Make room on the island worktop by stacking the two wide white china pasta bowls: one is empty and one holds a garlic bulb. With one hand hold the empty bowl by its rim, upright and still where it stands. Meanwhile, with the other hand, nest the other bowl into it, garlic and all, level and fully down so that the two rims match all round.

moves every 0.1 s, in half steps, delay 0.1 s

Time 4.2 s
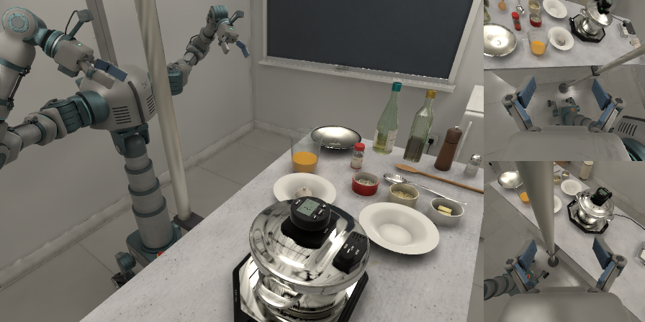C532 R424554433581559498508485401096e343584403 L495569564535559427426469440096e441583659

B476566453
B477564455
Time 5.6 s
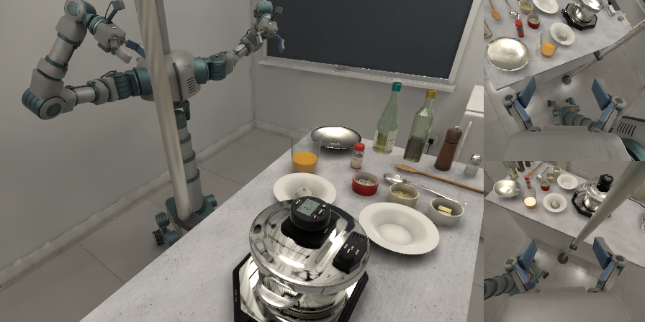C532 R421553484576559472477485404096e332585485 L529570587510559420411469466096e510582694

B524517506
B534525509
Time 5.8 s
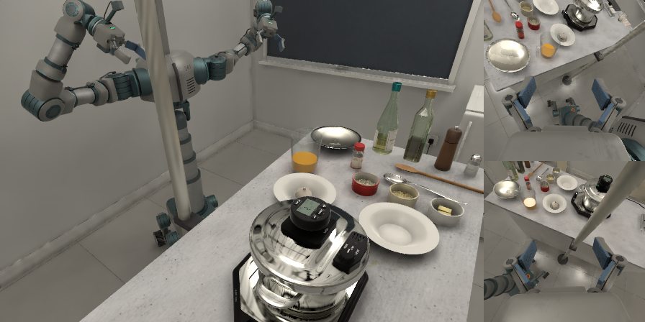C532 R422554482577558473477485404096e335585484 L529569585511559420411470465096e512582693

B542532510
B547536511
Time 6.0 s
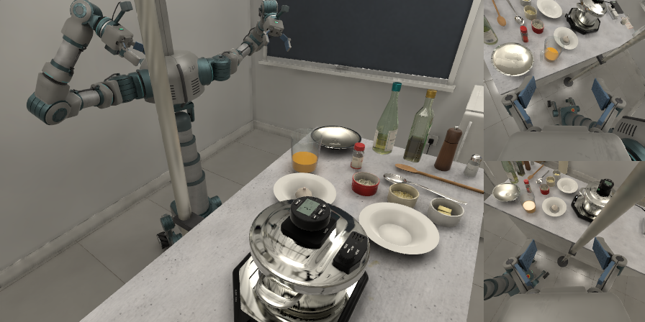C532 R433554477577558474479486403096e345585479 L539568582513559420412470464096e518582691

B549538512
B550537513
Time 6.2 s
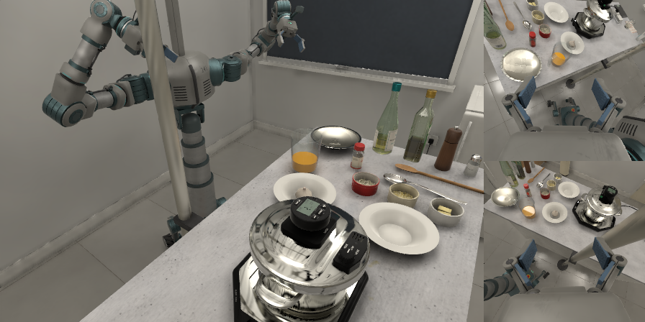C532 R450554473577559476481485403096e360584473 L554569580513559420413469462096e528583689

B547533512
B541528510
